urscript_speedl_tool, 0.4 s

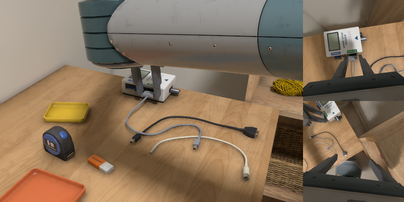R 294 245 757, 0 100 0, 90 0 43, 128. L -5 446 825, 11 97 24, 91 0 -41, 44. Camera 490, 0 50 87, 100 -1 0

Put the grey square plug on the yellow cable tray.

speedl(in_tool([0.000, 0.000, 0.000, 0.00, 0.00, 0.00]), a=5) # right
rq_move(0) # right
speedl(in_tool([-0.097, 0.156, -0.065, 0.00, -0.24, -0.11]), a=5) # left
rq_move(184) # left
